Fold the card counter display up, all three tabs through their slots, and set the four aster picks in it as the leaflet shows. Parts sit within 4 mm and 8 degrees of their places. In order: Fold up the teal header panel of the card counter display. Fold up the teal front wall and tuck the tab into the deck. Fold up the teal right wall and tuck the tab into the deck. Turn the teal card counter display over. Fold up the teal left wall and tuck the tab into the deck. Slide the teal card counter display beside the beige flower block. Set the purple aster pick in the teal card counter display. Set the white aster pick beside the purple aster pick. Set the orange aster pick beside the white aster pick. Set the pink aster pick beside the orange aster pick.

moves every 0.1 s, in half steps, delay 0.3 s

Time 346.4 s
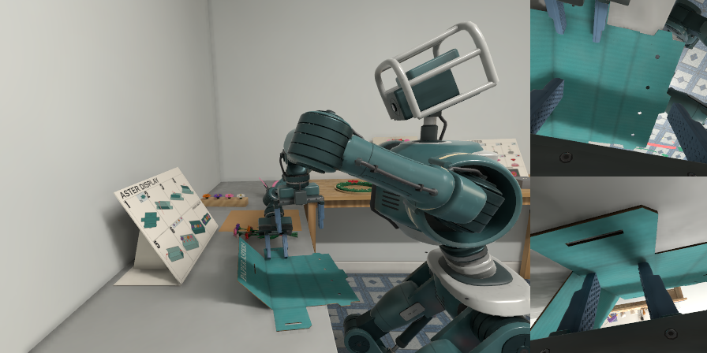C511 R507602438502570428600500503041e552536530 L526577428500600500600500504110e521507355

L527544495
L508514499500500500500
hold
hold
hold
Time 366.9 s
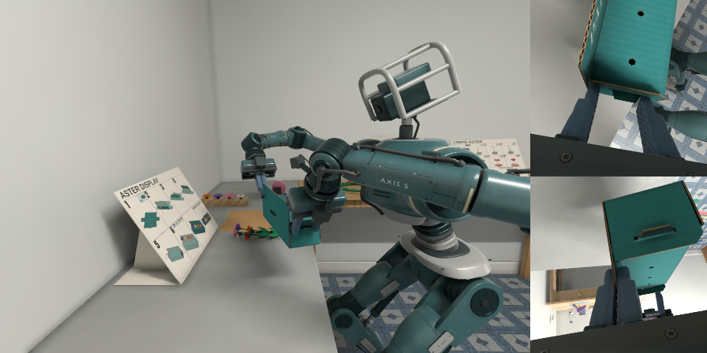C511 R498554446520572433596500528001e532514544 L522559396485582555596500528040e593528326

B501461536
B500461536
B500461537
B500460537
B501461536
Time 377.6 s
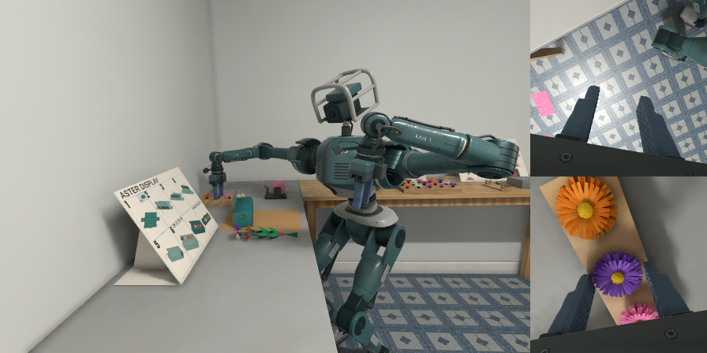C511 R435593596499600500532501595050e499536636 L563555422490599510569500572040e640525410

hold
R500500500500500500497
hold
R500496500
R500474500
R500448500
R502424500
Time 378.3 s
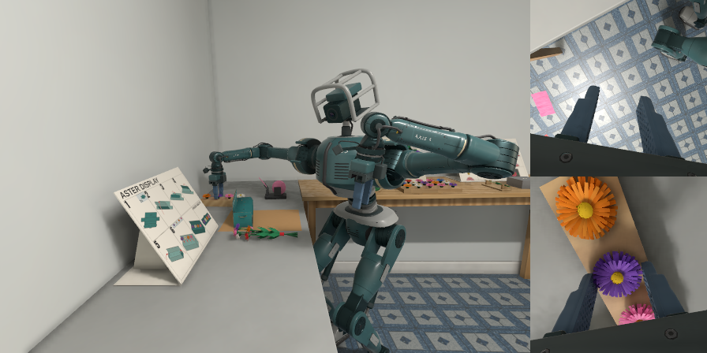C511 R435593596499600500532500595048e499536636 L563555422490599510569500572040e640525410

R502408498
R508402487500498498500e490474488
R515408472500492498500e487472483
R528436444502476500500e487474483
R543468418502460500500
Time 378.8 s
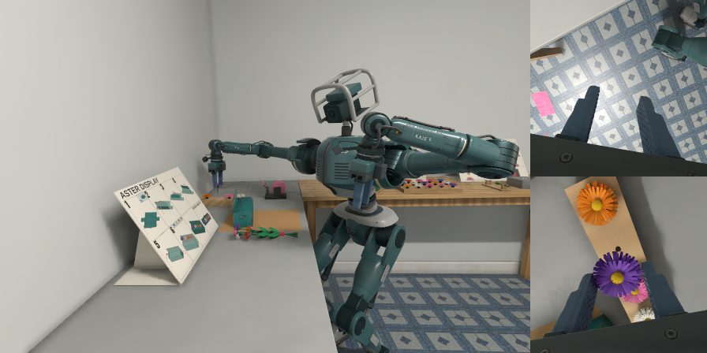C511 R435575595499600500532501595048e499534635 L563555422490599510569500572040e640525410

R550490401500452500500
R553500394500452500500
R556502390500452500500
R556500392500452498500e473470459
R556500392500452498500e471462448
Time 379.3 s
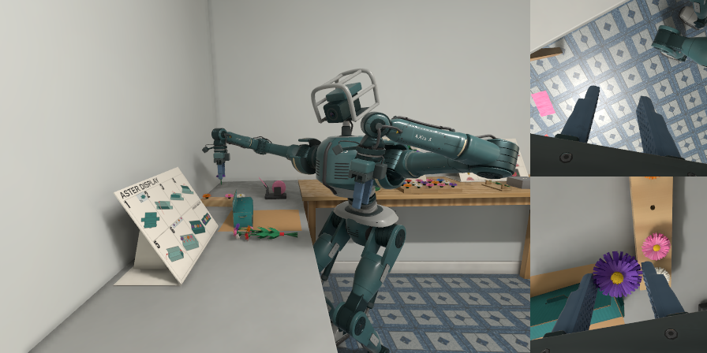C511 R445563576499600500501500600048e495528631 L563555422490599510569500572040e640525410

R554500392500452500500e470464442
R554500392498452500500e469468434
R556502392498452500500e470470426
R556500390498452500500e472470418
R553504394500452500500e475474412
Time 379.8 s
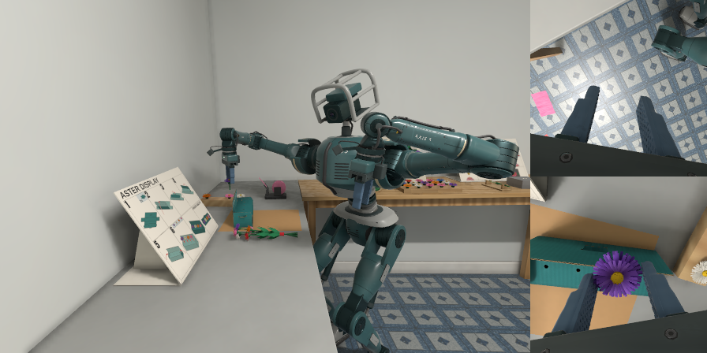C511 R462563543499600501453499588048e485518614 L563555422490599510569500572040e640525410

R541520418500464500500e482486430
R528540446498476498500
R513554474498488498500
R502558490
R498538498
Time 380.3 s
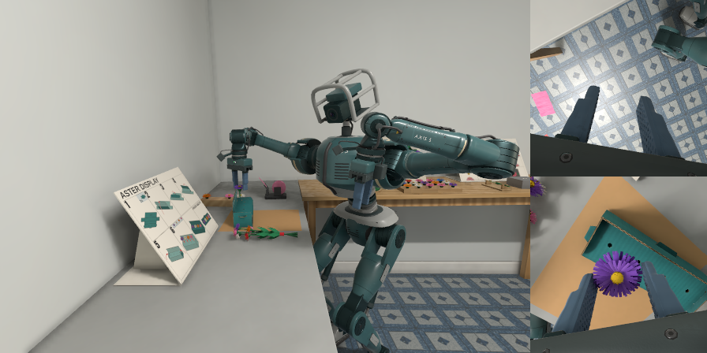C511 R474568519500600501424499565048e479513594 L563555422490599510569500572040e640525410

hold
hold
hold
hold
R503510507
R506520513
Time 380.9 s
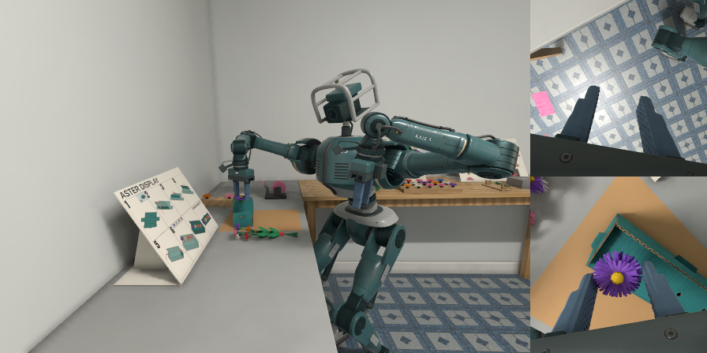C511 R474576518500600500423500564048e477516593 L563555422490599510569500572040e640525410

R506526511
R503524505
R500522500
R500520500
R500514500
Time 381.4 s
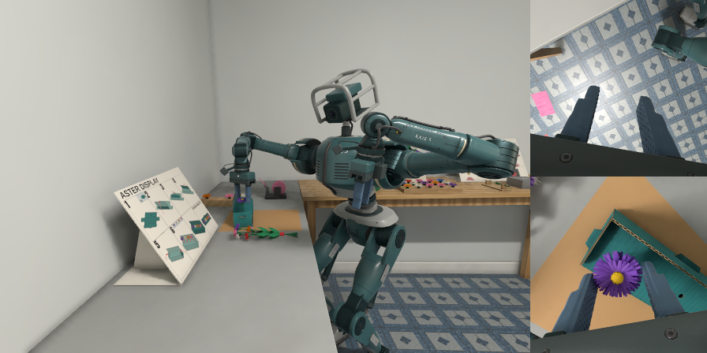C511 R475580520500600500423500564048e477518595 L563555422490599510569500572040e640525410

hold
hold
hold
R500512500
R500524500
R500528500
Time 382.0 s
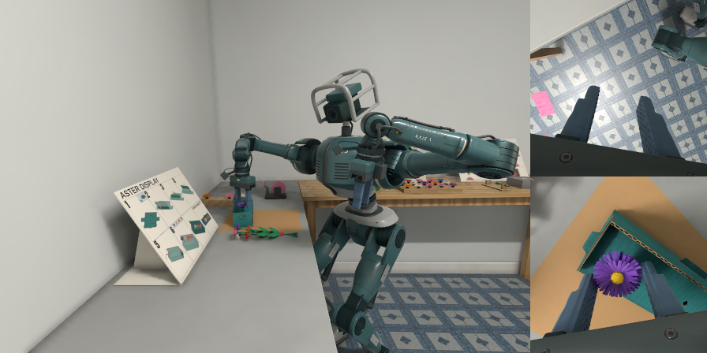C511 R475583520500600500423500564048e477520595 L563555422490599510569500572040e640525410

R500524500
R500516500
R500506500500500502505
hold
hold
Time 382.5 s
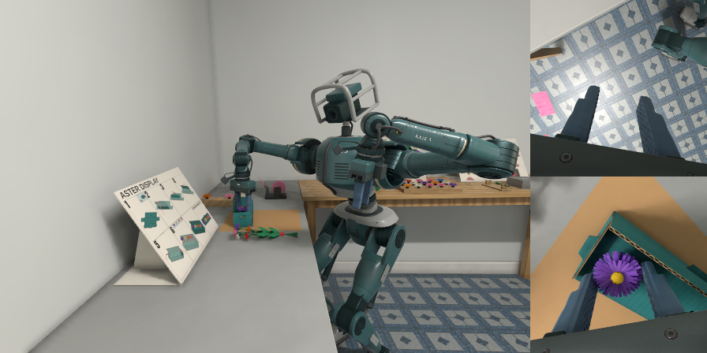C511 R475589520500600500423500564048e476522594 L563555422490599510569500572040e640525410

hold
R500494500
R500466500e506480503
R500436502e509470506
R500418510500502500500e512468514
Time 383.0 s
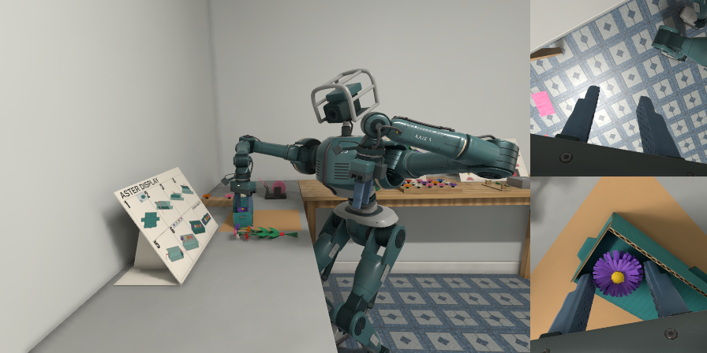C511 R475590520499600500423499564053e476522594 L563555422490599510569500572040e640525410

R497420528500508500500
R489448571500524500500
R485482611500540500500
R481498631500546498500
R481502633500548498500
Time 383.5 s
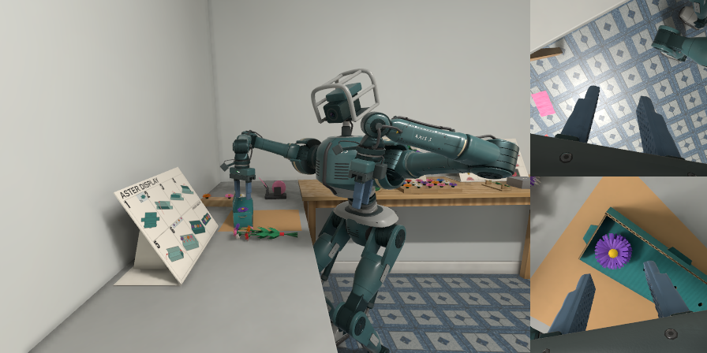C511 R475573523499600500425499566053e479516598 L563555422490599510569500572040e640525410

R483502631500548500500
R483502633502546500500
R483502633502546500500
R483504631502546500509
R485516619502544500500
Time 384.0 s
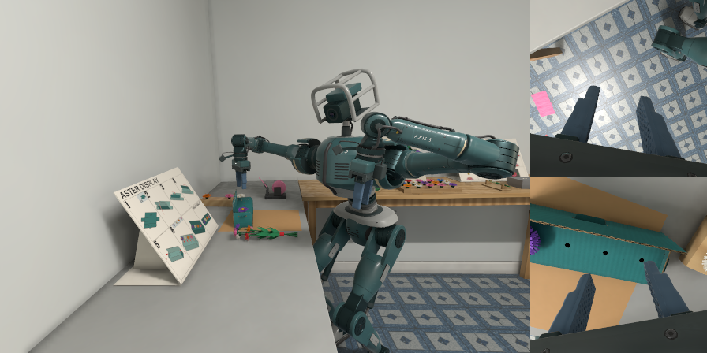C511 R470571556500600499458501591053e492527628 L563555422490599510569500572040e640525410

R487532599502538498500e557556534
R491554561502522498500e541542521
R494566523
R499546506
R500516500
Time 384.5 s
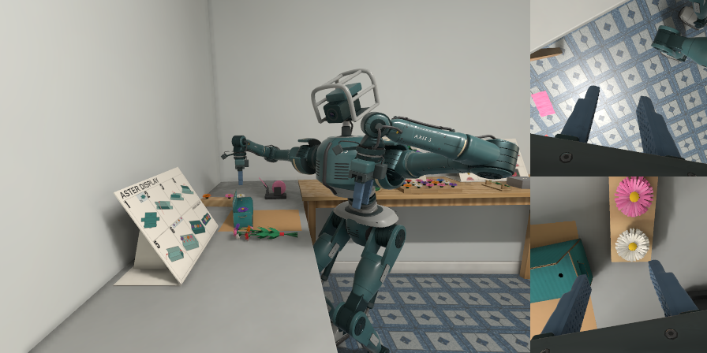C511 R467574588500600500497500600062e511543644 L563555422490599510569500572040e640525410

hold
R500500500
R500504500
R500522500
R502538500
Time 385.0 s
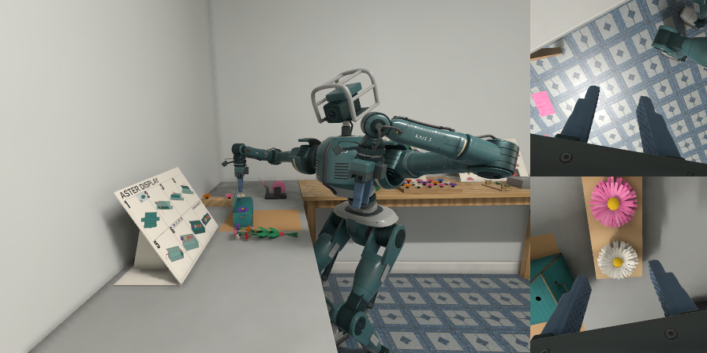C511 R466583591500600500500500600062e515546646 L563555422490599510569500572040e640525410

R500544500
R500540500
R500524500
R500508500500500502497
hold
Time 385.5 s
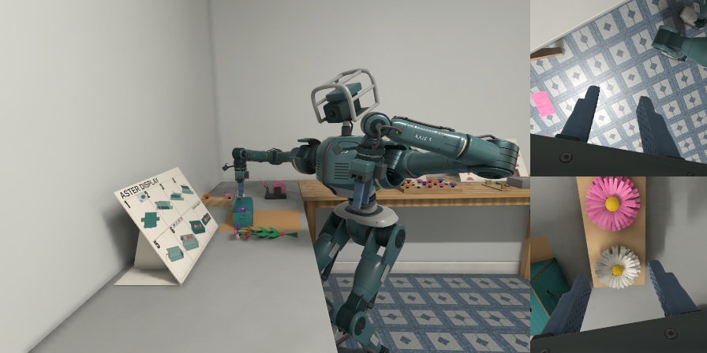C511 R466590591500600500499500600062e516547646 L563555422490599510569500572040e640525410

R500500502500500500497
hold
R500500500500500500497
hold
R500500500500500500497
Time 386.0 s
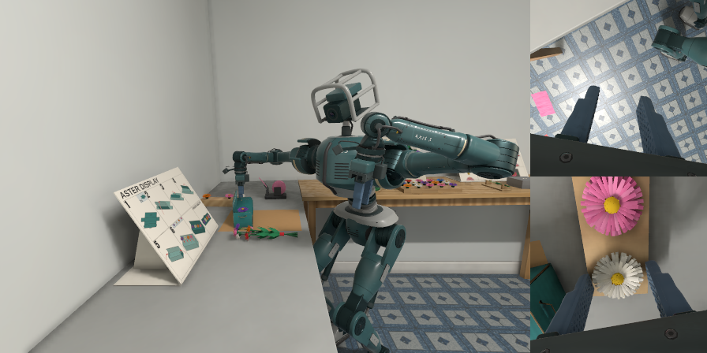C511 R466593591499600500499500600056e517547647 L563555422490599510569500572040e640525410

hold
R500500500500500500497
hold
R500496500
R500472500500500500497
R500446500
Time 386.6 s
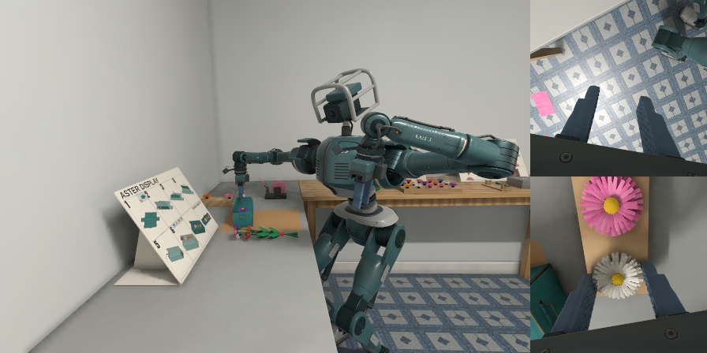C511 R466593591499600500499500600049e517547647 L563555422490599510569500572040e640525410

R502424498e483498491
R503410496
R502402486500498500500
R505406472500492498500
R508436441500476498500
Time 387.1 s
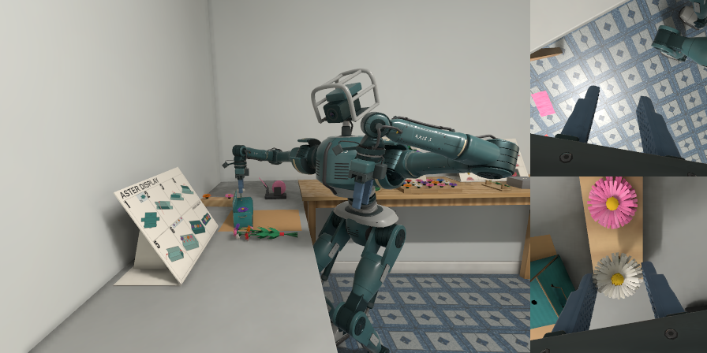C511 R466583591499600500499500600048e515546646 L563555422490599510569500572040e640525410

R512470411500458500500
R515490393500450500500
R516498387500450500500
R517500383500448500500e443440433
R517502381500448500500e444440423
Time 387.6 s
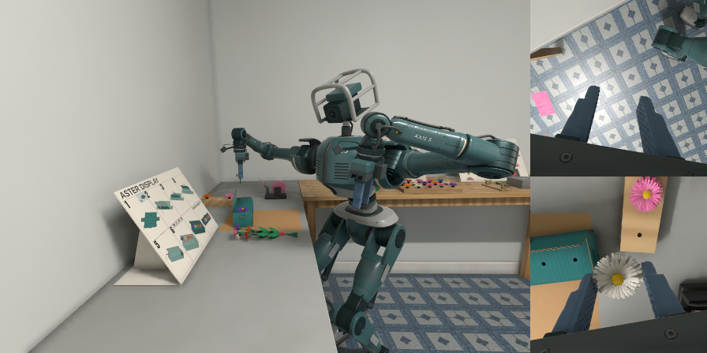C511 R468563576499600500477500597048e500533636 L563555422490599510569500572040e640525410

R517500381500450500500e448442414
R516504385498452500500e455454411
R512520409498460500500e466474427
R507540438498472500500
R501554470498486500500
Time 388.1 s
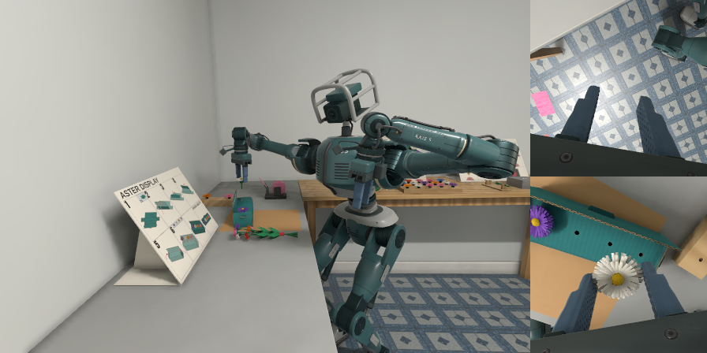C511 R473563544499600501435499576048e485518615 L563555422490599510569500572040e640525410

R500560490 L500500500
R500540500
hold
hold
hold
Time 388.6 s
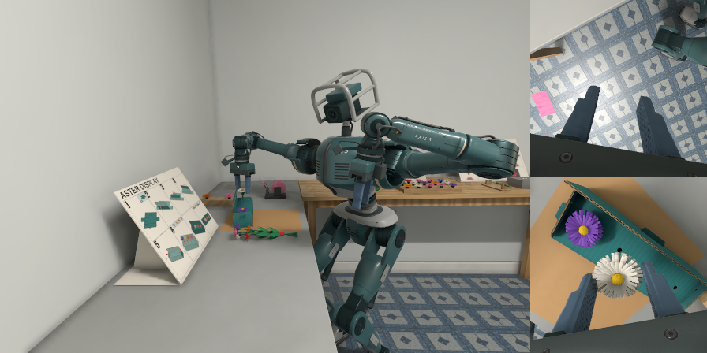C511 R474575533500600501423500564048e481520608 L563555422490599510569500572040e640525410

R500512502
R501524506
R501528506
R500524502
R500522500
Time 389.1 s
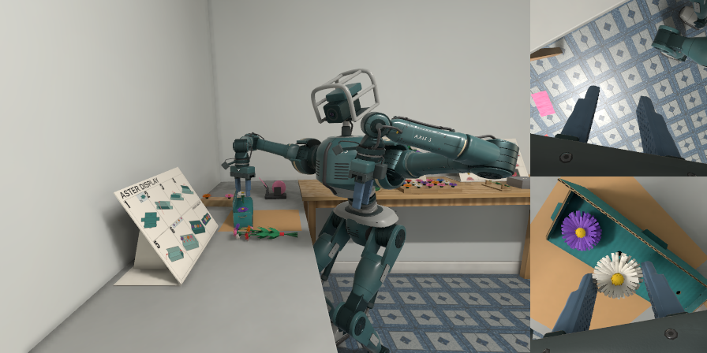C511 R474576533500600500423500564048e482520608 L563555422490599510569500572040e640525410

R500522500
R500514500
hold
hold
R500512500
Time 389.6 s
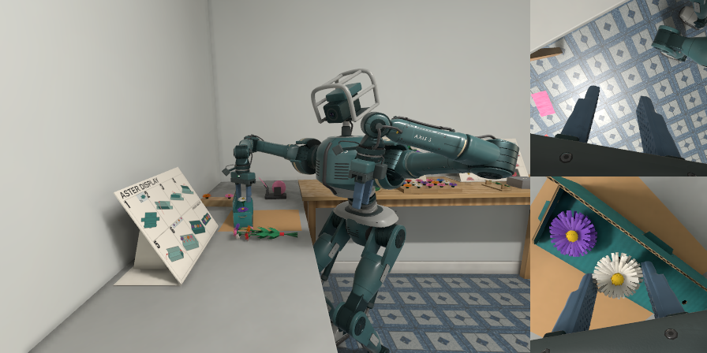C511 R475583534500600500423500564048e481523609 L563555422490599510569500572040e640525410

R500524500
R500528500e498502498
R500526500
R500516500
R500506500500500500505
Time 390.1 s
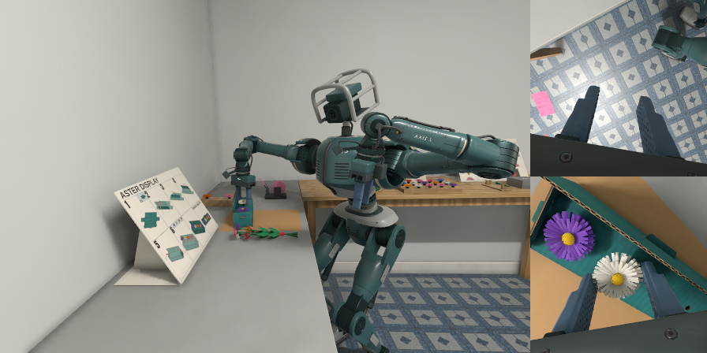C511 R475586534500600500423500564048e481524609 L563555422490599510569500572040e640525410

hold
hold
hold
R500494500
R500468500
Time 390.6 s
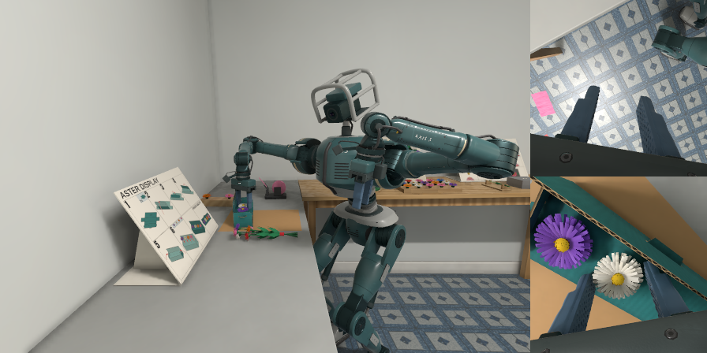C511 R475590534500600500423500564053e481524608 L563555422490599510569500572040e640525410

R500438502
R494418509500504500500
R482418523500508500500
R454448553500520500500
R429480583500532500500e529514556
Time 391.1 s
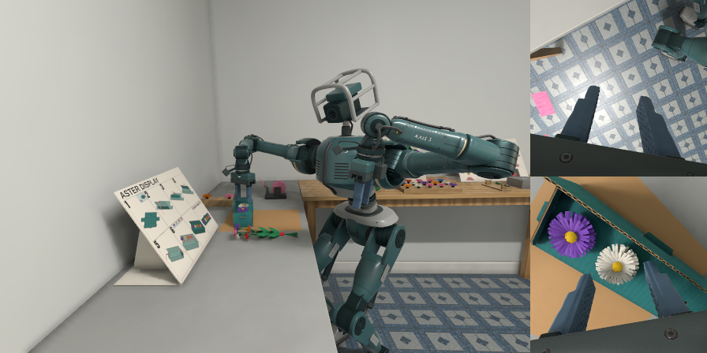C511 R474580534499600500423500564053e481522609 L563555422490599510569500572040e640525410

R416498599500538498500e532522560
R416500599500540498500e528524550
R415502601502540500500
R413502600502538500500
R414502599500538500500
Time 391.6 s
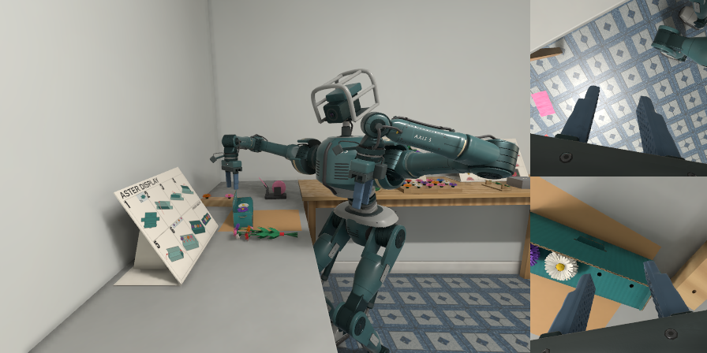C511 R456571556500600499445501583053e489525623 L563555422490599510569500572040e640525410

R416502599500538500500
R416500599502538502500
R416502597502538502509
R422516588502536500500e489492484
R432534573502530500500e483492479
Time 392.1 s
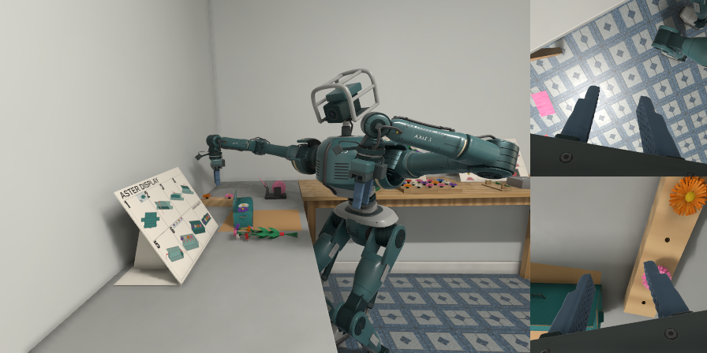C511 R435571580500600499474501597053e492528628 L563555422490599510569500572040e640525410

R458554543502518502500
R483568515
R495548503
hold
hold
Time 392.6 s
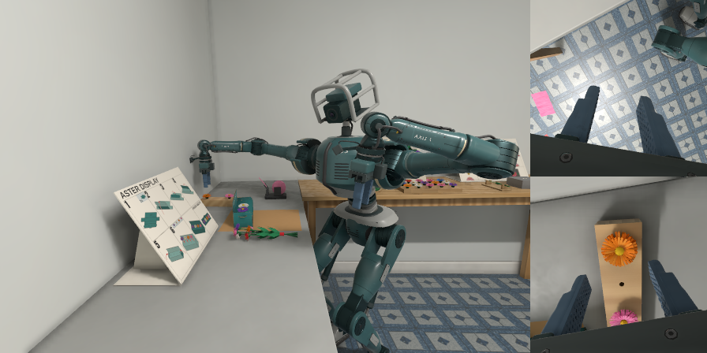C511 R419579599500600500500500600062e490528625 L563555422490599510569500572040e640525410

hold
R498520500
R496540501
R496548501
R498540500
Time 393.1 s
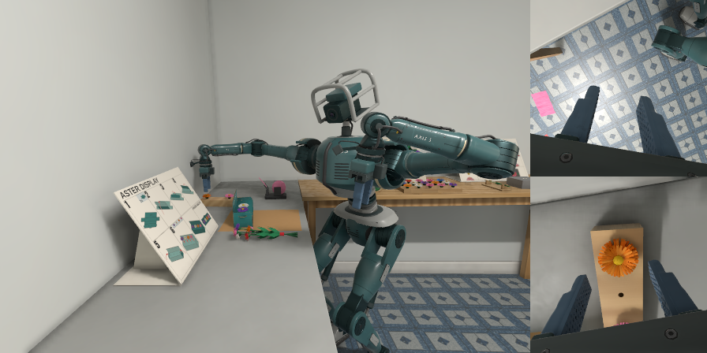C511 R419584599499600500500500600062e490530625 L563555422490599510569500572040e640525410

R500522500
R500508500500500500497
hold
hold
R500498500500500500497
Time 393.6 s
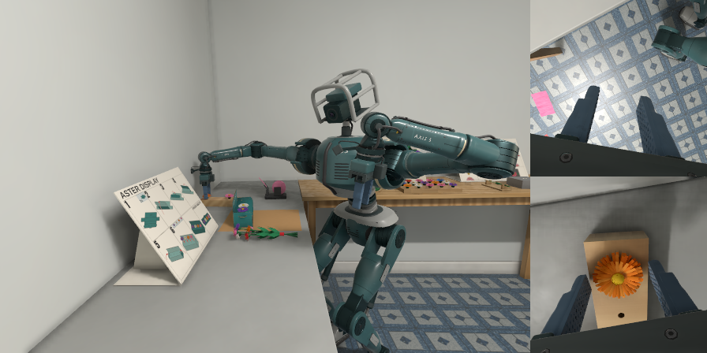C511 R418593599500600500500500600060e489532625 L563555422490599510569500572040e640525410

hold
R500500500500500500497
hold
R500500500500500500497
hold
